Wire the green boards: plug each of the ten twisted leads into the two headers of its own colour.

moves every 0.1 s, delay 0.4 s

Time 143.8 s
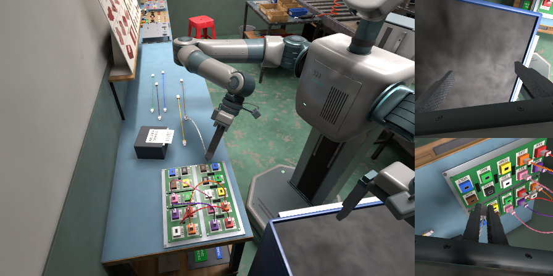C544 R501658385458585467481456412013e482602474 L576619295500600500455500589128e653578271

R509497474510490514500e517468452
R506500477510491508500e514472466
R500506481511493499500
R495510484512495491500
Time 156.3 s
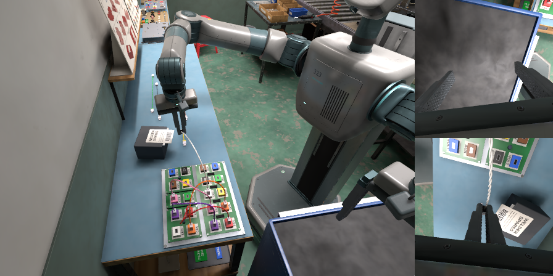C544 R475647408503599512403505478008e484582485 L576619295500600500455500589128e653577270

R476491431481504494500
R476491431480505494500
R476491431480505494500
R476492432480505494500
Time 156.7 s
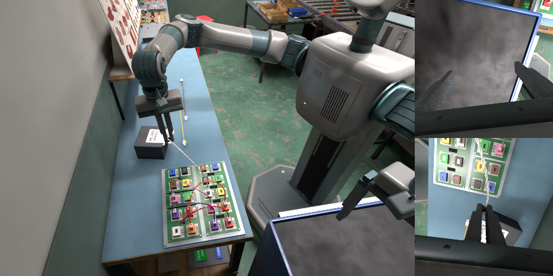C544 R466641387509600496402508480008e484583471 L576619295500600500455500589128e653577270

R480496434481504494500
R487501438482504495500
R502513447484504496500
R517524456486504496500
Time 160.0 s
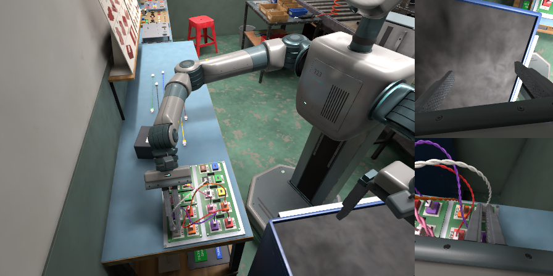C544 R475669329510573433401501486008e484617458 L576619295500600500455500589128e653577270

R502516499501499501500
R502517498
hold
R501511499
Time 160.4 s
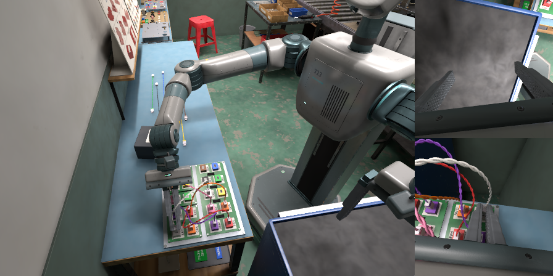C544 R475670329510573432401501486008e484618458 L576619295500600500455500589128e653577270

R501504501500500499500
R501501502499500499500
R501498502
R501498502
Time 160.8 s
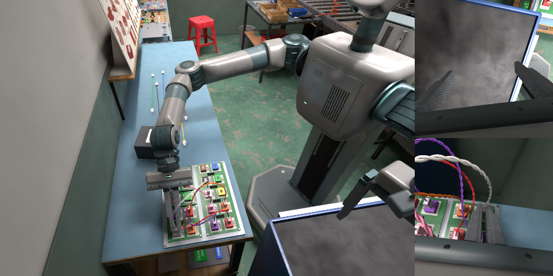C544 R475671329510573432401500486008e484619458 L576619295500600500455500589128e653577270

hold
hold
hold
R501498502499500500513
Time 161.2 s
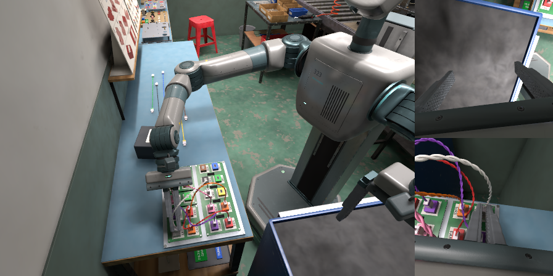C544 R475671329510573432401501486008e484619459 L576619294500600500455500589128e653577270

hold
hold
hold
R501499501
R501497503
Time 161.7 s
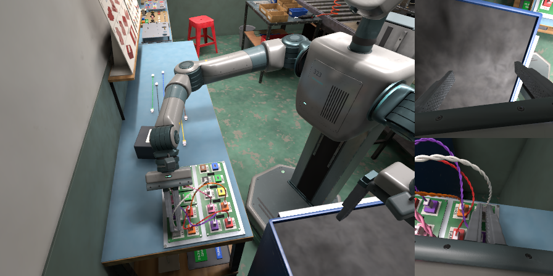C544 R475671329510572432401501486021e484618459 L576619295500600500455500589128e653577270

R500493507
R499485515
R497476523
R496466532
R495459538
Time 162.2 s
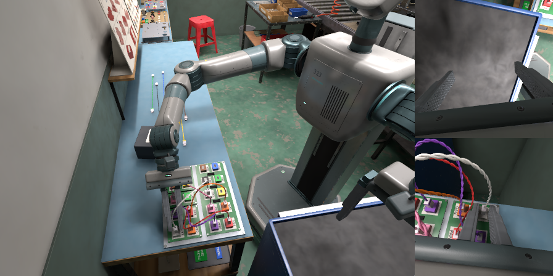C544 R475670329510572432401501486021e484618460 L576619295500600500455500589128e653577270

R494455541
R493456543500499500506
R493459544
R492464547e499482541
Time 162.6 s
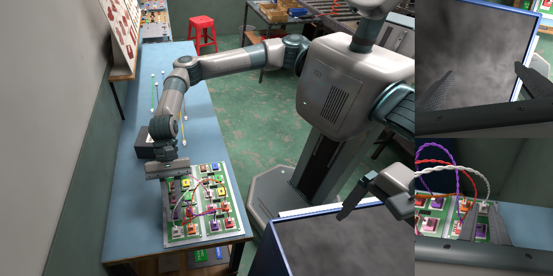C544 R474663337510572431401500486021e482613469 L576619295500600500455500589128e653577270

R491471552500500500500
R490479557
R490487561
R491493563499501499500
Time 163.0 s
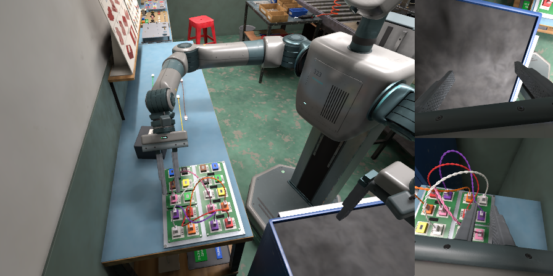C544 R472648351510572431401500486027e481606483 L576619295500600500455500589128e653577270

R496500563498501499500
R502507562497502499500
R510513560496503500500
R516519559495504499500
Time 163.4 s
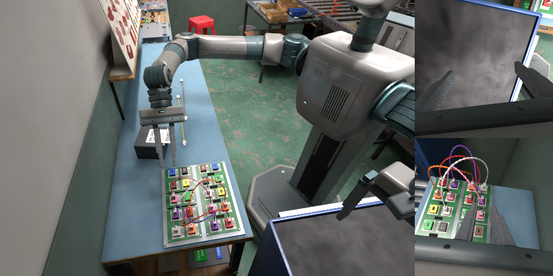C544 R469641370509572431401500486027e483604502 L576619295500600500455500589128e653577270

R520522557494504499500
R520523557494504499500
R520522557494504499500
R520522557494504499500
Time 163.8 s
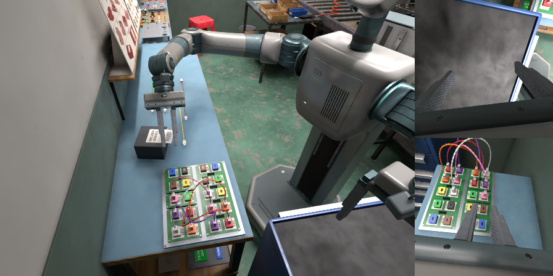C544 R470644391507569428401500490027e491609524 L576619295500600500455500589128e653577270

R520523556495504499500
R518524554495504499500
R509525547495504500500
R497527537496503500500
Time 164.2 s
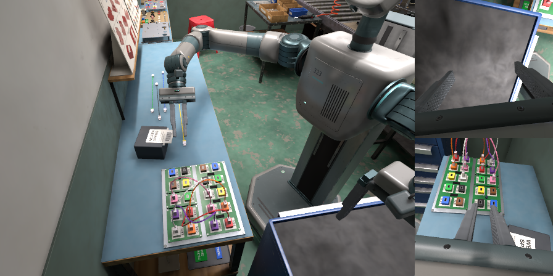C544 R477652410504564423400500495027e504613546 L576619295500600500455500589128e653577270

R487529521
R481529508
R484525499
R491519495
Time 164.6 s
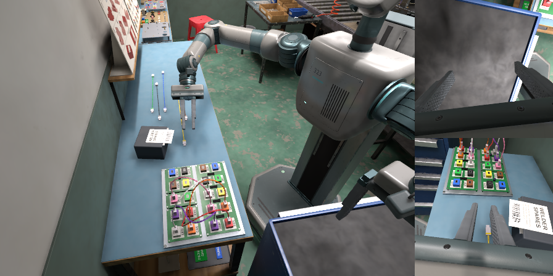C544 R482660428500558419400500500027e518613561 L576619295500600500455500589128e653577270

R497510496
R500504498500501500500
hold
hold
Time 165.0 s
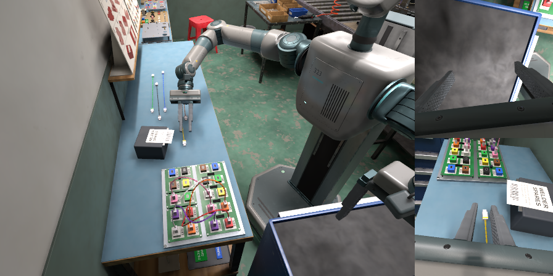C544 R477670431500557418400500501027e517616559 L575619295500600500455500589128e653577270

hold
hold
hold
hold
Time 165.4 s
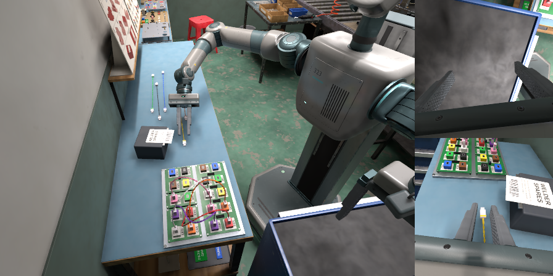C544 R476672430499557418400500501027e517617559 L576619295500600500455500589128e653577270

hold
R501499499
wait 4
R501501499498500500500e498498499
R500505497495500500500e498502498
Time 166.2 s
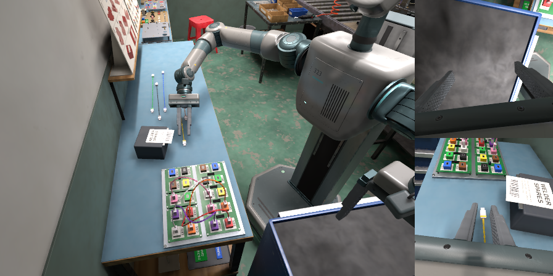C544 R476672430499557418400501501027e516617559 L576619295500600500455500589128e653577270

R500510495493500500500e499508498
R500514493491500501500
R500515494492500501500
R499514495494500501500
R499509497
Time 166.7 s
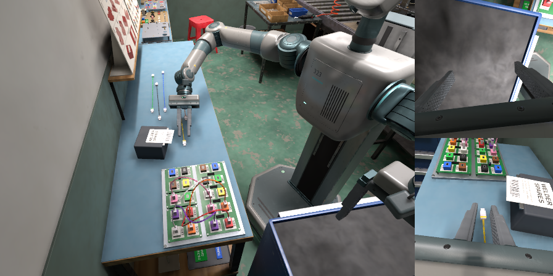C544 R476673429499554416400501501027e516617559 L576619295500600500455500589128e653577270

R501506498
R501502499
hold
hold
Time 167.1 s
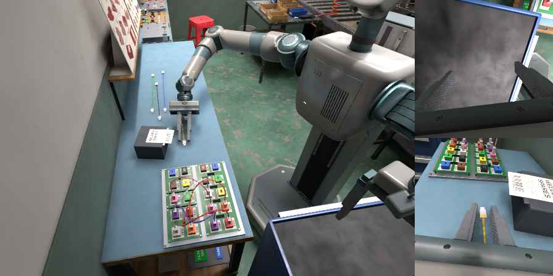C544 R476678427499547412400500501027e516622558 L576619295500600500455500589128e653577270

R501499500500500500473
hold
hold
hold
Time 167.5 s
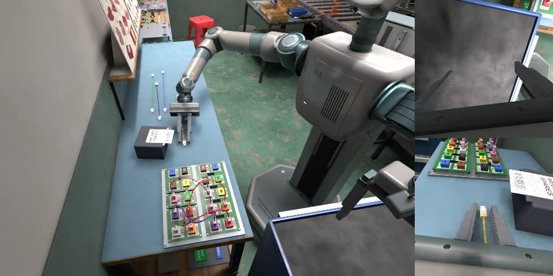C544 R476679426499547412400500501027e516622557 L576619295500600500455500589128e653577270

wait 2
R501495500
R501490500
R505483497501498503500
R509480492503496506500
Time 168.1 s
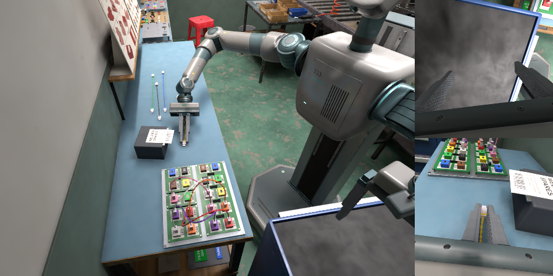C544 R476679426499547412400500501013e516622557 L576619295500600500455500589128e653577270

R516481485506493510500
R522485479509490513500
R526487476510488515500
R526489475511487517500
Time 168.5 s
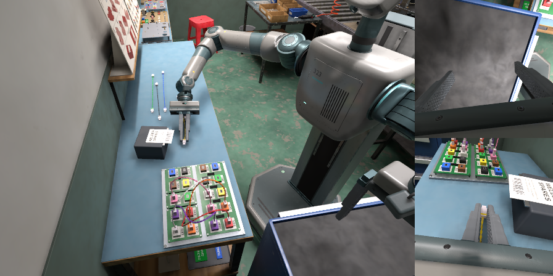C544 R477675425499548412400497499013e516620558 L576619295500600500455500589128e653577270

R526489475511487517500e477492475
R524488475511488518500e475491470
R520486478511488518500
R515483480511488518500
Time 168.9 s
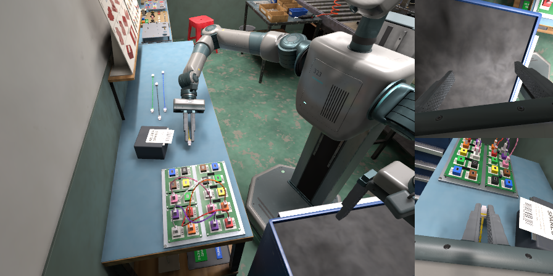C544 R485670418502558418403482485013e510618552 L576619295500600500455500589128e653577270

R510480482511487517500
R508479483511487517500
R507478484511487517500
R507478484511488518500
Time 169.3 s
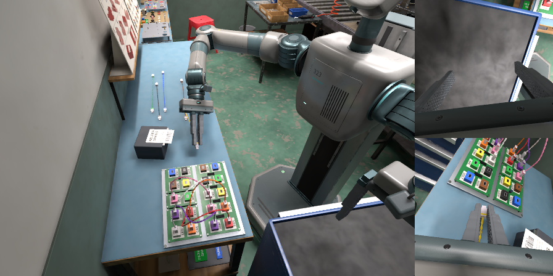C544 R491666409500568427412465468013e502614543 L576619295500600500455500589128e653577270

R507477484511488518500
R507478484511488518500
R506478484511487517500e484470458
R506478485511487517500e486469457
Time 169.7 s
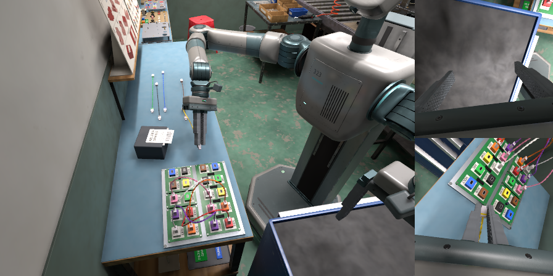C544 R494659404495577437426455450013e494609531 L576619295500600500455500589128e653577270

R507478485511487517500
R507477485511488518500
R507478484511488518500
R507478484511488518500
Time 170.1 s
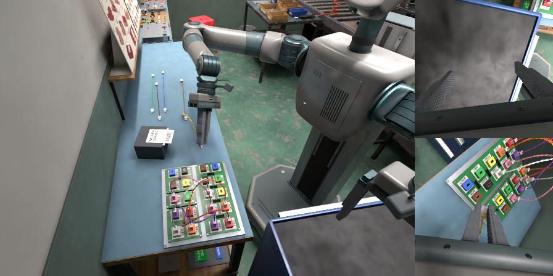C544 R495652398488583446445449434013e488600518 L576619295500600500455500589128e653578270

R507479484511488517500
R508481484511487517500
R513490481511487517500
R519500477511488518500
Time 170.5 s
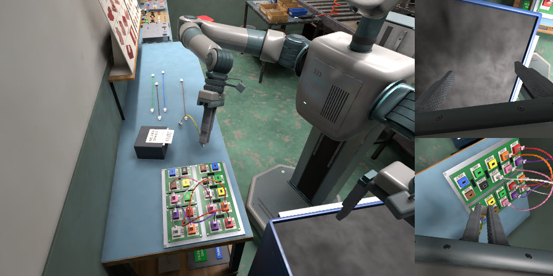C544 R497645392477586455466450421013e485589503 L576619295500600500455500589128e653577270

R527515471511488518500e504485427
R533526467511488517500e508491418
R534532466511488515500
R532534467511489512500
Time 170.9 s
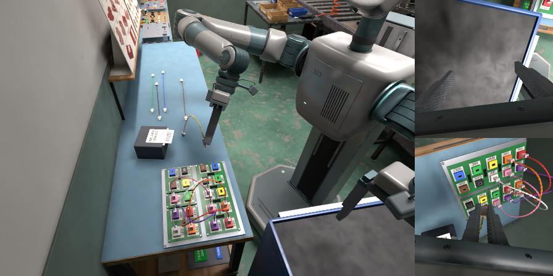C544 R501641385466586463488457411013e484580485 L576619295500600500455500589128e653577270

R524531471512490505500
R515528475513492498500
R504525480514495492500
R498524484514497489500
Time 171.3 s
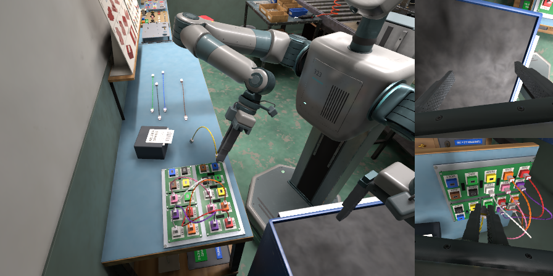C544 R512651373455584469508469405013e487578457 L576619294500600500455500589128e653577270

R495523488512498490500
R495522492508499492500
R496519495
R497514498
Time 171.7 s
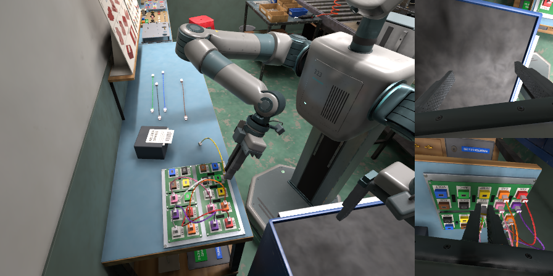C544 R514660365462591481513485402013e490582445 L576619295500600500455500589128e653577270

hold
R500502501500500500500
hold
hold
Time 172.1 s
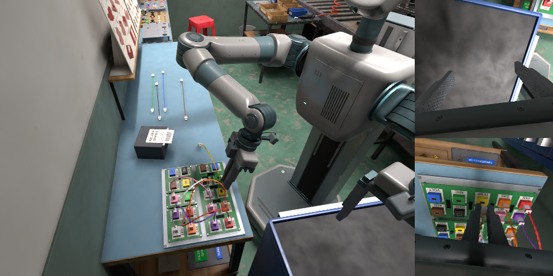C544 R513667363469594487513491401013e490587443 L576619295500600500455500589128e653577270

hold
hold
R500499502
hold
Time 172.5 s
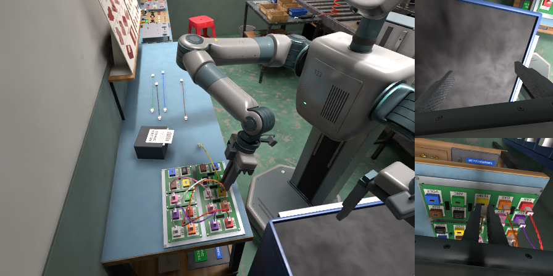C544 R513668363469594487514491401013e490588442 L576619295500600500455500589128e653577270

hold
R500499502
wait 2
R500502501
R500505501
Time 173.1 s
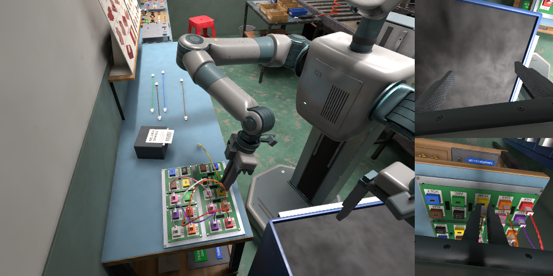C544 R513668363469594487513491401013e490588443 L576619295500600500455500589128e653577270

R500508501
R499507501
R498505503
R497503506
R497502506502500505500
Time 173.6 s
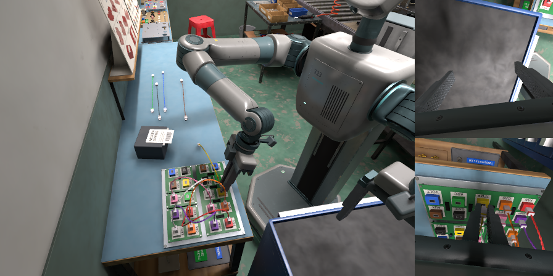C544 R512670363469594487513491401013e489589443 L576619295500600500455500589128e653577270

R498502505504500510500
R499502503506500514500
R500503502506501515500
R500504502
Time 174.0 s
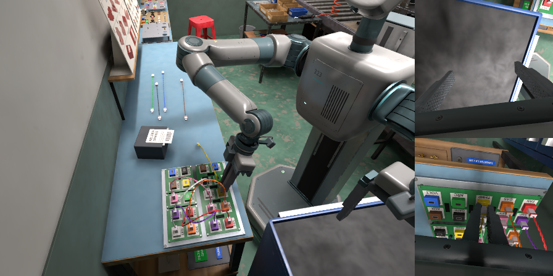C544 R512671364469594487514491401013e489590443 L576619295500600500455500589128e653577270

R499506501
R499507501501500501500
R499508501
hold
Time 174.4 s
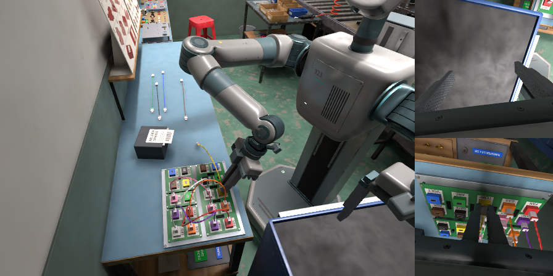C544 R512671363454589492514499401013e494587434 L576619294500600500455500589128e653577270

hold
hold
R499506501
hold
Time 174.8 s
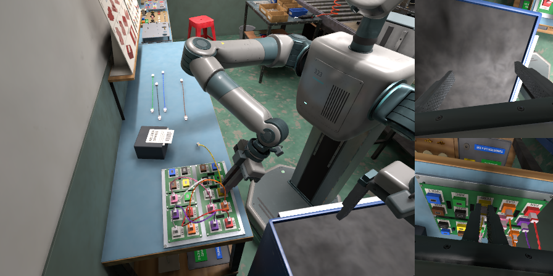C544 R512672363453588493514500401013e494587432 L576619295500600500455500589128e653577270

hold
R498510501
R498513501
R497515501
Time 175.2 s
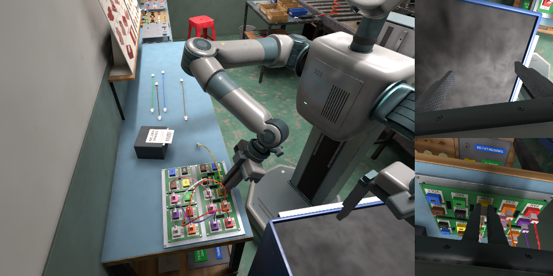C544 R512672363453588493514500401013e494588432 L576619295500600500455500589128e653577270

hold
R498507502
R499503502500500499500
R500500502
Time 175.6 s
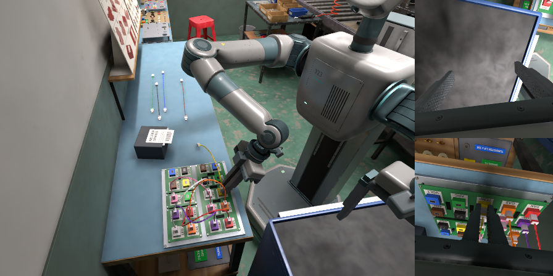C544 R512673363452588493514500401013e494588432 L576619295500600500455500589128e653577270

R500498502
R500497502500500500500
hold
hold
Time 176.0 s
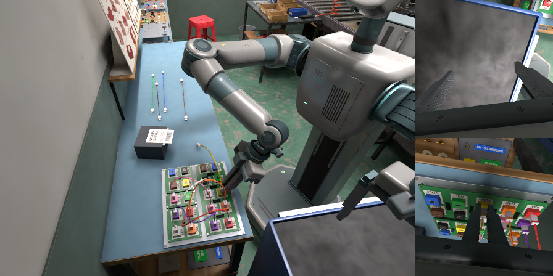C544 R512673363453588493514500401013e494588432 L576619295500600500455500589128e653577270

R500497502500500501511
hold
hold
hold
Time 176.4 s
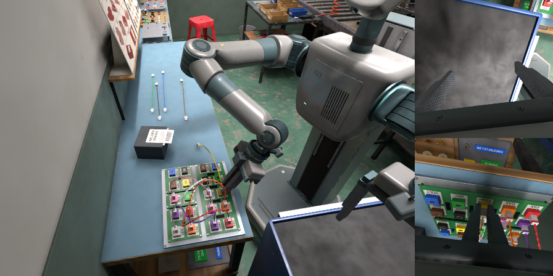C544 R512673363453588493514500401013e494588432 L576619295500600500455500589128e653577270

hold
R502496501
R505491502500500500503
R509481506500502499500e503486500
R513471512499505497500
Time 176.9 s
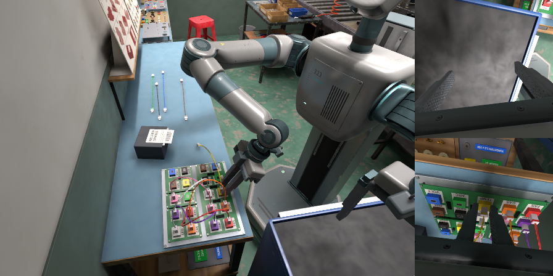C544 R512672363452588493514500401024e494588432 L576619295500600500455500589128e653577270

R515462521499510495500
R516455530499515494500
R514454536499519492500
R512456539499521491500
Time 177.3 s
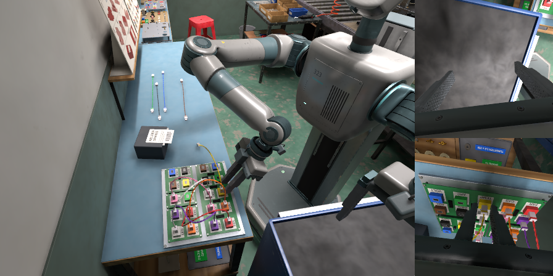C544 R515667365453588494512500401027e495584432 L576619295500600500455500589128e653577270

R504465539498522490500
R496476537498522491500
R485488535499522491500
R479497534499522490500
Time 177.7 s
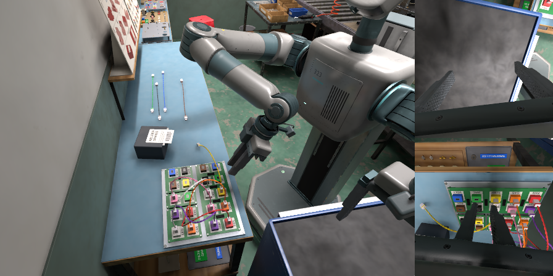C544 R520652375460592500493497400027e494575440 L576619295500600500455500589128e653577270

R475502533499522490500
R473504533498522490500e486511546
R473504532498522491500
R473504532498522491500
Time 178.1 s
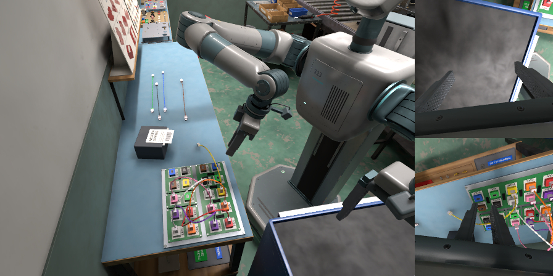C544 R517647387472596507467497406027e490574453 L576619295500600500455500589128e653577270

R473505533499522491500
R472507534499522491500
R471511536498521491500
R470517538498521491500
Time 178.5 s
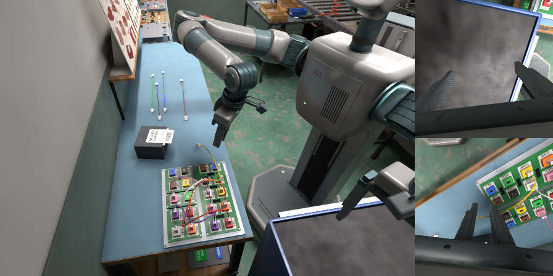C544 R508648398485598510444500417027e486577469 L576619295500600500455500589128e653577270

R468524541498521491500
R468529542499520492500e500526550
R473532537499517493500e502524543
R479532529499513495500e502522532
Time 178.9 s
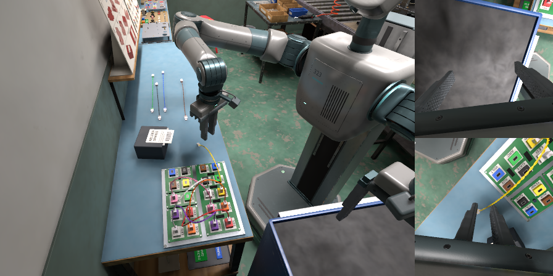C544 R498652409499599510425506434027e484584486 L576619295500600500455500589128e653577270

R488528519499508497500e502517521
R494521510e501511509
R499512504e500506503
Re499505498
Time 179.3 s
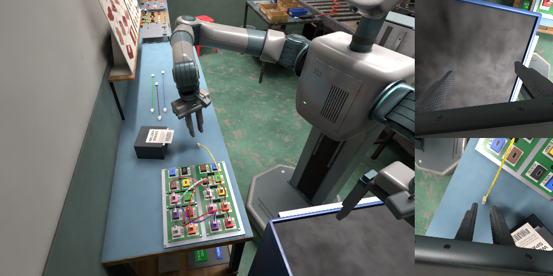C544 R488662422510599508414512451027e484592502 L576619295500600500455500589128e653577270

hold
hold
hold
hold
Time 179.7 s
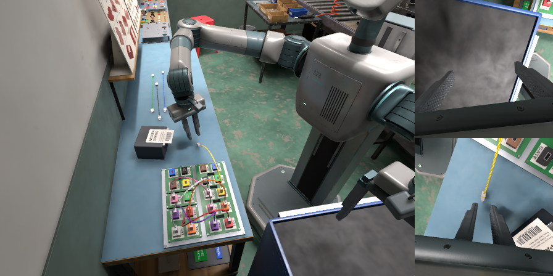C544 R487668424511599507412513454027e485595505 L576619295500600500455500589128e653577270

R503503499501500500500
R505507497502501500500
R509514494503501500500
R511519492504501501500
R511520492504501501500
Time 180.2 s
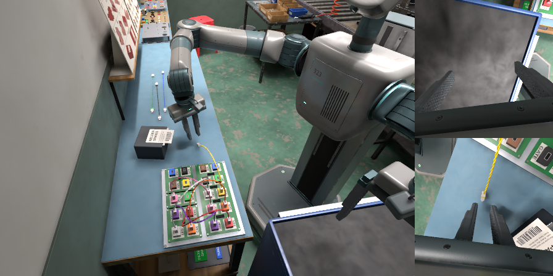C544 R487668424511599507412513454027e484596505 L576619295500600500455500589128e653577270

R509518495503501501500
R505513498
R503508501
hold
